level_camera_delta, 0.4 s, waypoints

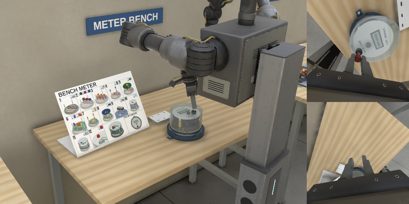R 312 576 1844, -1 100 -1, 99 0 -14, 26. L 199 723 1472, 20 98 0, 5 -1 100, 19. Base. Camera 893, 0 43 90, 100 -1 0

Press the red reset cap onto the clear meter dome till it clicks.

R499500500500500500500 L494510502500500487481 B500500500
